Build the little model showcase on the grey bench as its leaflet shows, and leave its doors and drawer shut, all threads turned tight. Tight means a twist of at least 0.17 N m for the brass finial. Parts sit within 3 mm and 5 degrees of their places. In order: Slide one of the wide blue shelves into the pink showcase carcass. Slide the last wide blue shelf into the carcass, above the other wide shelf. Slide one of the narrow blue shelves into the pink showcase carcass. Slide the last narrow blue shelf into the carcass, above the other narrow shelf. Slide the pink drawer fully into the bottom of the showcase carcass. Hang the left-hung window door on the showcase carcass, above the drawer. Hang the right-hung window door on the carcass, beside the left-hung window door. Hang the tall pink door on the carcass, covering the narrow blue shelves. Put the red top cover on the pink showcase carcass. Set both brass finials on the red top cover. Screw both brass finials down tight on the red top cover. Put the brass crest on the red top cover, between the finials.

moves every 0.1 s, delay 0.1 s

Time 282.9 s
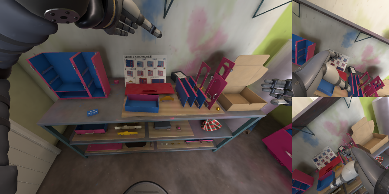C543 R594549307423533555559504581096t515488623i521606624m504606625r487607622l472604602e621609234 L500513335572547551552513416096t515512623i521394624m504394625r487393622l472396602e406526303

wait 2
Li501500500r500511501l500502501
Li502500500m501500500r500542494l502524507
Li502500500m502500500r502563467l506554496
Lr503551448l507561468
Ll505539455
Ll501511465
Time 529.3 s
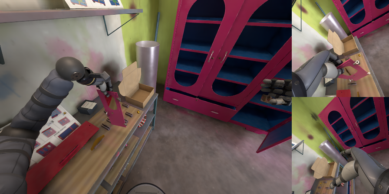C543 R594549307423533555559504581096t515488623i521606624m504606625r487607622l472604602e620609236 L451587347500600501479501402000t514459624i523445625m505444625r490457556l478458551e387587288

B500500567
B500500571
B500500575
B500500578
B500500580
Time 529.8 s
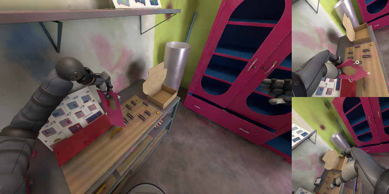C543 R593549307423533555559504581096t515488623i521606624m504606625r487607622l472604602e621609233 L450587347500600501479501402000t514459624i523445625m505444625r490457556l478458551e388587290

B500500582
B500500584
B500500584
B500500584
B500500584
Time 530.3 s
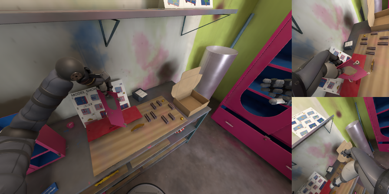C543 R593549307423533555559504581096t515488623i521606624m504606625r487607622l472604602e621609237 L450587347501600501479501402000t514459624i523445625m505444625r490457556l478458551e386587287

R500500499 L500498499 B500500583
B500500581
B500500578
B500500575
B500500572
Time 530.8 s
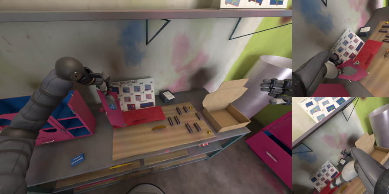C543 R593549307423533555559504581096t515488623i521606624m504606625r487607622l472604602e621609237 L450587347501600501479501402000t514459624i523445625m505444625r490457556l478458551e387587287

B500500568
B500500563
B500500558
B500500553
B500500547
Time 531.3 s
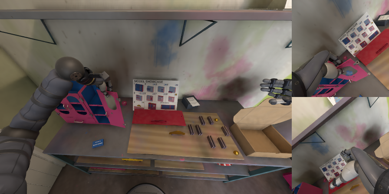C543 R593549307423533555559504581096t515488623i521606624m504606625r487607622l472604602e621609236 L450587347501600501479501402000t514459624i523445625m505444625r490457556l478458551e387587288

R501500499 L501499500 B500500541
B500500534
B500500528
R501500498 L501498499 B500500521
B500500514
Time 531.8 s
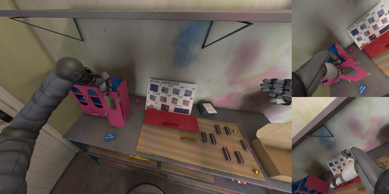C543 R594549307423533555559504581096t515488623i521606624m504606625r487607622l472604602e621609233 L451587347501600501479501402000t514459624i523445625m505444625r490457556l478458551e389587290

L502498500 B500500507
R501500499 L502499500
hold
hold
hold
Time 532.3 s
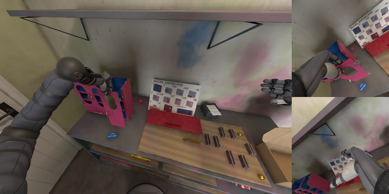C543 R594549307423533555559504581096t515488623i521606624m504606625r487607622l472604602e621609233 L451587347500600501479501402000t514459624i523445625m505444625r490457556l478458551e389587291

hold
L499501503
L497503509500499500500
L495507516501497500500
L493511522501496500500
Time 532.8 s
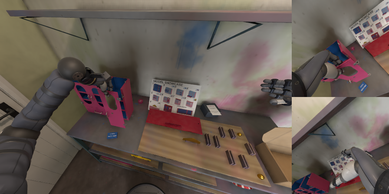C543 R594549307423533555559504581096t515488623i521606624m504606625r487607622l472604602e621609234 L450589350501600501480501402000t514459624i523445625m505444625r490457556l478458551e389587291

L491514529501495500500
L489516533501495500500
L490515531501495500500
L492512526501496500500
L494508518501497500500
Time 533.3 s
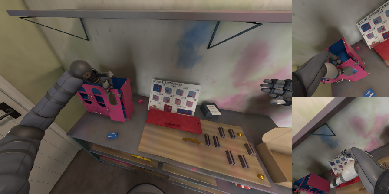C543 R594549307423533555559504581096t515488623i521606624m504606625r487607622l472604602e621609233 L446596365501600502488502401000t514459624i523445625m505444625r490457556l478458551e392589292

L496504510
L498501504501499500500
hold
hold
hold
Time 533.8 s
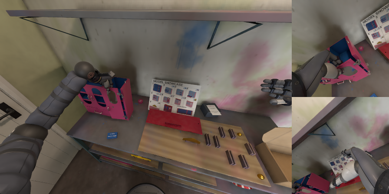C543 R594549307423533555559504581096t515488623i521606624m504606625r487607622l472604602e621609233 L444599370501600503491503400000t514459624i523445625m505444625r490457556l478458551e393590293

hold
hold
L500498499
hold
L500498499
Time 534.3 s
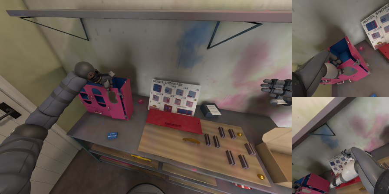C543 R594549307423533555559504581096t515488623i521606624m504606625r487607622l472604602e621609233 L444599370501600503491503400000t514459624i523445625m505444625r490457556l478458551e393590293

hold
hold
L501499501
L501499502
L502499504
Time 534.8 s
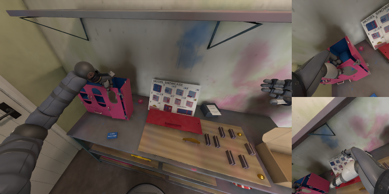C543 R594549307423533555559504581096t515488623i521606624m504606625r487607622l472604602e621609233 L444599371501600503491503400000t514459624i523445625m505444625r490457556l478458551e393590293

L502500506
L503500507501499500500t501483493m500510495
L502500507
L502500505
L501500503
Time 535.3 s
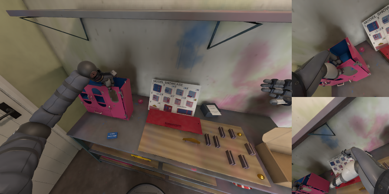C543 R594549307423533555559504581096t515488623i521606624m504606625r487607622l472604602e621609233 L445600374501600504492504400000t513459624i523445625m506445625r490457556l478458551e395590295

L501499501
hold
hold
hold
hold
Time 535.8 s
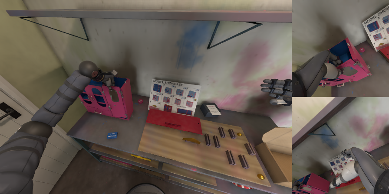C543 R594549307423533555559504581096t515488623i521606624m504606625r487607622l472604602e621609233 L445600375501600504492504400000t513459624i523445625m506445625r490457556l478458551e396590295

hold
L500498500500499501500
hold
hold
L500499500
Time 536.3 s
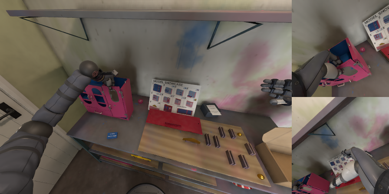C543 R594549307423533555559504581096t515488623i521606624m504606625r487607622l472604602e621609233 L445600375500600504493504400000t513459624i523445625m506445625r490457556l478458551e396590295

hold
hold
L500499500
L500500500500499500500
L500502500
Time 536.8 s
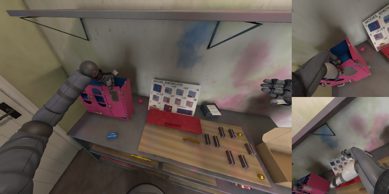C543 R594549307423533555559504581096t515488623i521606624m504606625r487607622l472604602e621609233 L445600375500600504493504400000t513459624i523445625m506445625r490457556l478458551e396590295

L500503499
L500503499
L500503500
L500503500
L500503499
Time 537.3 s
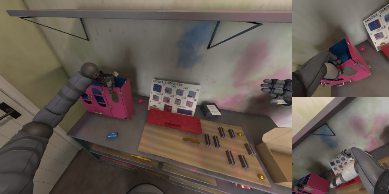C543 R594549307423533555559504581096t515488623i521606624m504606625r487607622l472604602e621609233 L445602375500600504494504400000t513459624i523446625m506445625r490457556l478458551e396591295

L500502499
L500501499
hold
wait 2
L500500500
L500501500
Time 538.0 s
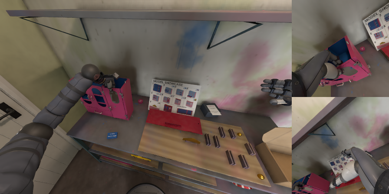C543 R594549307423533555559504581096t515488623i521606624m504606625r487607622l472604602e621609233 L445604375500600504494504400000t513459624i523445625m506445625r490457556l478458551e396592294

L500503500500502500500
L500503501500503500500
L500502502500505500500
L501501502500506500500
L501501503500506500500
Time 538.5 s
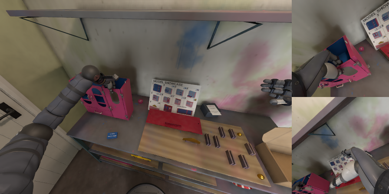C543 R594549307423533555559504581096t515488623i521606624m504606625r487607622l472604602e621609233 L445605376500600504488504401000t513459624i523446625m506445625r490457556l478458551e396592294

L501501503500506500500
L501500502500504500500
L500499501500503500500
L500499500
hold
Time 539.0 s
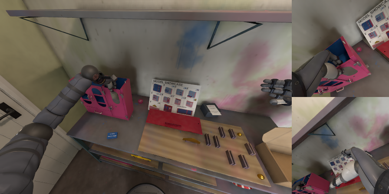C543 R594549307423533555559504581096t515488623i521606624m504606625r487607622l472604602e621609233 L446606377500600503479503402000t513459624i523446625m506445625r490457556l478458551e396592294

L500499499
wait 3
Lt501491497i500505498m500505497
Lt501500500i500501500m500501500
Lt500501500i500498500m500498500
L500500499t500502500i500497500m500497500
Lt500503500i500496500m500496500
Lt500509500i500492500m500493500r500501502l500501501
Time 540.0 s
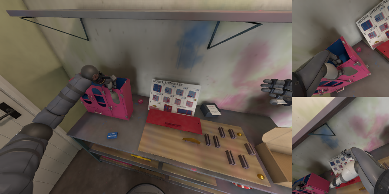C543 R594549307423533555559504581096t515488623i521606624m504606625r487607622l472604602e621609234 L446606377500600503480503402004t514462625i523443625m506442625r490457556l478458551e396592294

L500500500t501510500i500492500m500493500r500503503l501503503
Lt501507500r500502506l501502505
Lr500501504
Ll500500502
L500498500r500500502l500499503
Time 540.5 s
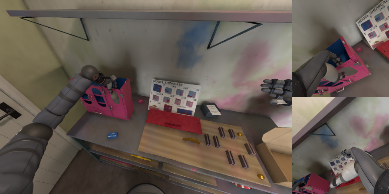C543 R594549307423533555559504581096t515488623i521606624m504606625r487607622l472604602e621609233 L446606377500600503480503402022t514472625i523435625m506435625r490460561l479461556e396592294

L500495500r500500502
L500490500r500500502
L500484500r500500502l500500501
L500478499r500500502
L500474499r500500502
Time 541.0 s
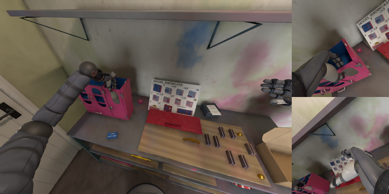C543 R594549307423533555559504581096t515488623i521606624m504606625r487607622l472604602e621609234 L446601377500600503480503402022t514472625i523435625m506435625r490460564l478460558e396590295

L500473500l501501501
L500476500
L500482499
L500488500
L500493500
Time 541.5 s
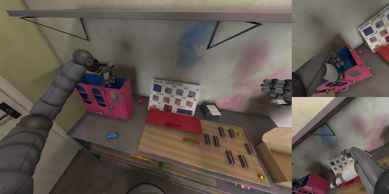C543 R594549307423533555559504581096t515488623i521606624m504606625r487607622l472604602e621609234 L446589377500600503480503402022t514472625i523435625m506435625r490460566l479461559e397585299

L500497500
hold
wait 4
L499501500
hold
hold
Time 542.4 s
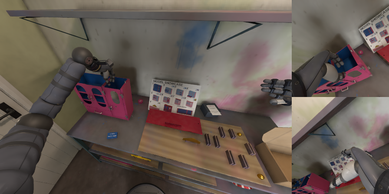C543 R594549307423533555559504581096t515488623i521606624m504606625r487607622l472604602e621609234 L445588377500600503480503402022t514472625i523435625m506435625r490460566l479461559e397584300

hold
Lt500501500i500498501m500501500
Lt500509501i499488502m499508494
Lt500524502i497474502m499521476
Lt501533500i494467499m500521459
Lt501531497i494473496m501512462
Li495486496m501500476
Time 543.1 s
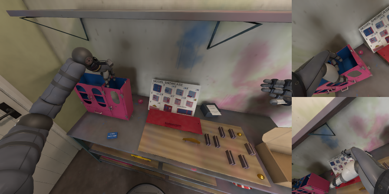C543 R594549307423533555559504581096t515488623i521606624m504606625r487607622l472604602e621609234 L445588377500600503480503402046t515493627i520409628m505455601r490460566l479461559e397584300

Lm500499489
hold
hold
Lm500500499
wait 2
Ri498500500m500487500r500495501
Ri496500500m500461491r500472499l501485506
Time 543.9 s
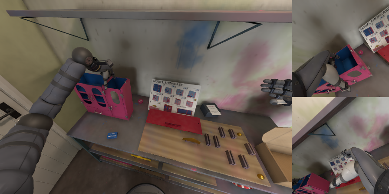C543 R594549307423533555559504581096t515488623i521606624m504606625r487607622l472604602e621609234 L445588377500600503480503402070t515512623i516397625m506456574r490460566l479461559e397584300

Ri495500500m501444468r501440477l505454502
Rm502454454r502442452l507437477
Ri498500500m502477460r505467448l506453454
Rr502492471l504482458
hold
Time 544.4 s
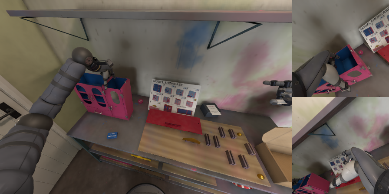C543 R594549307423533555559504581071t515488623i516605624m506544578r490540573l478537573e621609234 L445588377500600503480503402070t515512623i516397625m506456574r490460566l479461559e397584300

Rm500500498r500500498l501500496
Rr500501496l501501497
Rr500500498l501500498
Rr500500498
hold
hold
Rl500501500
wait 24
R501504502499499499500t500502500i500499500 L505500498t500495501i500502500
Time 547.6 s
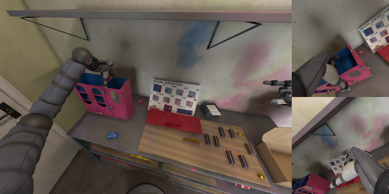C543 R594549307423533555559504581072t515488623i515606624m506543574r490540566l479539560e621609234 L445588377500600503480503402070t515512623i516397625m506456574r490460566l479461559e397584300

R501509505498498497500t500510501i500491501 L512501496500500499500t500485502i500510501
R502517508496497495500t500513501i500488501 L521502494501500498500t500484501i500511500
R502524512495496494500t500515501i500484501 L529503492501500497500t500487500
R501532516494495492500t500513500i500486500 L539505489501501496500t499490499i499508499
R499539519493494490500t500513500i500487500 L546506487501501496500t499487500i499512500e517508507
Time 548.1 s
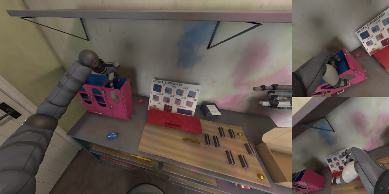C543 R594560312423545546554505584045t515505624i516587625m506543574r490540566l479539560e620610232 L459589374505600505479506402044t515493624i515411625m506456574r490460566l479461559e402587302

R495543520494494489500t500503500i500497500 L551507485501501495500t500493500i500513500e520509508
R491544520495494490500t500512500i500490500m500500499r500500499l500500499 L552508485502501495500t500496500i500505500e523511508
R487544519496494490500t500502500i500497500m500500501r500501500l500499500 L552511485502501494500t500498500i500504500
R484544518498494491500t500503500i500495500m500500501 L551514486502501493500
R481544517499495492500t500502500i500496500m500500501 L548519488502501493500t500501500i500501500
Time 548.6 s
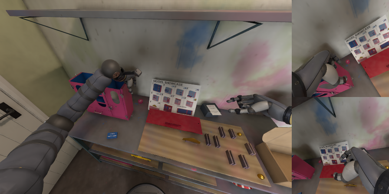C543 R589585322429562533544503590031t515515624i516577625m506543575r490541566l479539560e617613228 L487594366515599508478511403030t515485624i515423625m506456574r490460566l479461559e415593305

R480544517500496492500t501516497i501483497m500500497r500500498l500501498 L545524489502502493500t501495499i501507499m500500499r500500499l500500499
R480544516501496493500t500502500i499500500m500500499r500499500l500501500 L540530492502502491500t500498500i500501500m501500500r500500501l500500501
R480545516502496493500 L534536494503502490500t500493499i500506499m500500499r500500499l500500499
R481545516503497493500r500500501l500500501e481516497 L526544497503502490500t500501500i500497500m500500501r500500501l500500501
R482544516504497494500m500500501e479517497 L520548500503502490500i500497500
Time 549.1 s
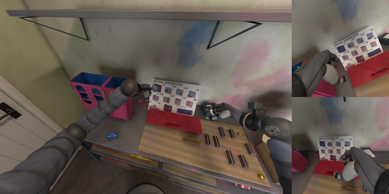C543 R578610331435571529536496593026t515518624i515575625m506543574r490540566l479539560e610620226 L508612362531595511478519404023t515480624i515427625m506457574r490460566l479461559e423608299

R483545516504497494500i500501500e479515497 L516552501503503490500t500503501
R485546516505498493500e480514497 L514553501503503490500
R487547515505498494500e480514497 L516553500502503490500
R489547515505498494500e481512498 L520551499502502491500
R491547516506498494500e485509500 L524548497502502491500
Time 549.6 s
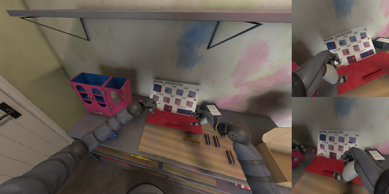C543 R571636340442575532530484594028t515517624i515576625m506543574r490540566l478539560e599628225 L519641362548587513477527406028t515483625i515424625m506457575r490460567l478461560e426621286

R492548516507498494500e499501502 L528546495502502492500
R493547515507499494500e510495505 L532542493502502493500
R495544514506499494500e512494510 L534537492502502493500
R497538512505499495500e508496512 L530530492501502494500
R498530510504499496500e502499511 L525523494501501495500
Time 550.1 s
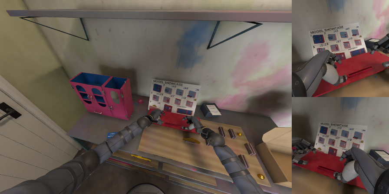C543 R567660348449577538524470592028t515517624i515576625m506543574r490540566l478539560e602626229 L535662359559579513477532408028t515483625i515424625m506457575r490460567l478461560e439628279

R498520507503500497500e498501508 L517515495501501496500
R498513504502500498500e497502505 L511509496
R499506502 L505504498
hold
hold
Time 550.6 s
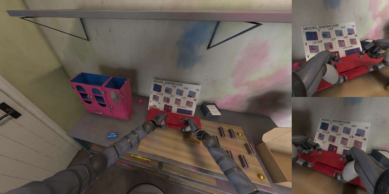C543 R567667351451577541523466591028t515517624i515576625m506543574r490540566l478539560e601627231 L541666357562577513477534409028t515483625i515424625m506457575r490460567l478461560e445629277

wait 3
R499500500 L499500501
hold
hold
R500499500
hold
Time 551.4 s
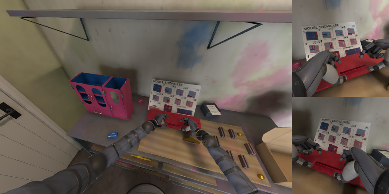C543 R567667351451577541523466591028t515517624i515576625m506543574r490540566l478539560e601627231 L541667358562577513477534409028t515483625i515424625m506457575r490460567l478461560e445629277

R500500500
R500503500 L500502500
R500507500e504497502 L500505500
R500512500e507495504 L500509499
R501516500 L500512498
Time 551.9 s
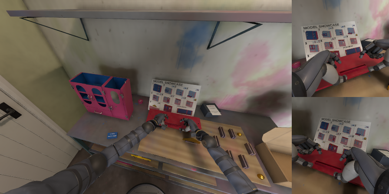C543 R567670351451577541523466591028t515517624i515576625m506543574r490540566l478539560e602626233 L541669358562577513477534409028t515483625i515424625m506457575r490460567l478461560e445630277

R501516500501500501500 L500514498
R500515499 L500513499
R500511499500500500500 L500511500
R500506500t500505500i500496500 L500509500
R499503500t500506500i500495500 L500507500
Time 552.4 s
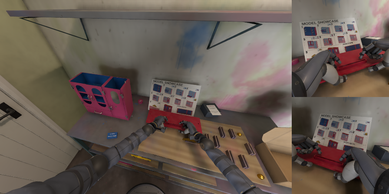C543 R567676351451577541523466591026t515518624i515575625m506543574r490540566l478539560e604625235 L541675357562577513477534409028t515483625i515424625m506457575r490460567l478461560e447630276

Ri500495500 L500505500
R500500500t500505500i500495500
Rt500504500i500495500
Rt500504500i500495500 L500500500t500494500i500503501
Rt500502500i500499500 Li500504501
